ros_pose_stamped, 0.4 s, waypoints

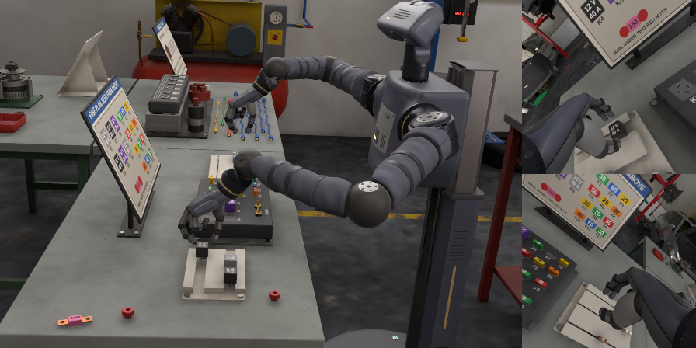R 480 -320 983, 0 0 -100, 100 -7 0, 23, tips 14 28 124, 24 66 125, 6 65 125, -10 40 66, -22 39 60. L 617 220 871, 0 0 -100, -100 8 0, 41, tips 15 -19 125, 24 -75 125, 6 -75 125, -10 -40 66, -21 -40 59. Base. Camera 672 1611 1554, -13 -93 -35, -99 12 5
right_pose: {position: {x: 0.4800, y: -0.3197, z: 0.9829}, orientation: {x: -0.732, y: -0.681, z: 0.000, w: 0.001}}
right_gripper: {position: 0.0229}
right_thumb: {thumb_x: 0.0145, thumb_y: 0.0279, thumb_z: 0.1240}
right_index: {index_x: 0.0236, index_y: 0.0662, index_z: 0.1255}
right_middle: {middle_x: 0.0060, middle_y: 0.0654, middle_z: 0.1248}
right_ring: {ring_x: -0.0097, ring_y: 0.0401, ring_z: 0.0661}
right_little: {little_x: -0.0215, little_y: 0.0388, little_z: 0.0598}
left_pose: {position: {x: 0.6169, y: 0.2202, z: 0.8708}, orientation: {x: -0.678, y: 0.735, z: 0.000, w: 0.001}}
left_gripper: {position: 0.0409}
left_thumb: {thumb_x: 0.0145, thumb_y: -0.0191, thumb_z: 0.1247}
left_index: {index_x: 0.0239, index_y: -0.0746, index_z: 0.1253}
left_middle: {middle_x: 0.0064, middle_y: -0.0752, middle_z: 0.1252}
left_ring: {ring_x: -0.0097, ring_y: -0.0402, ring_z: 0.0659}
left_little: {little_x: -0.0210, little_y: -0.0395, little_z: 0.0591}
base: {forward: 0.0000, left: 0.0000, turn_left: 0.000}

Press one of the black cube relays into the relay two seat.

right_pose: {position: {x: 0.4801, y: -0.3195, z: 0.9829}, orientation: {x: -0.732, y: -0.681, z: 0.000, w: 0.001}}
right_gripper: {position: 0.0225}
right_thumb: {thumb_x: 0.0146, thumb_y: 0.0279, thumb_z: 0.1240}
right_index: {index_x: 0.0236, index_y: 0.0663, index_z: 0.1255}
right_ring: {ring_x: -0.0097, ring_y: 0.0401, ring_z: 0.0662}
right_little: {little_x: -0.0215, little_y: 0.0386, little_z: 0.0590}
left_pose: {position: {x: 0.6174, y: 0.2200, z: 0.8452}, orientation: {x: -0.679, y: 0.735, z: 0.000, w: 0.001}}
left_gripper: {position: 0.0288}
left_thumb: {thumb_x: 0.0148, thumb_y: -0.0266, thumb_z: 0.1245}
left_index: {index_x: 0.0239, index_y: -0.0676, index_z: 0.1253}
left_middle: {middle_x: 0.0064, middle_y: -0.0681, middle_z: 0.1252}
left_ring: {ring_x: -0.0098, ring_y: -0.0407, ring_z: 0.0658}
left_little: {little_x: -0.0215, little_y: -0.0395, little_z: 0.0584}
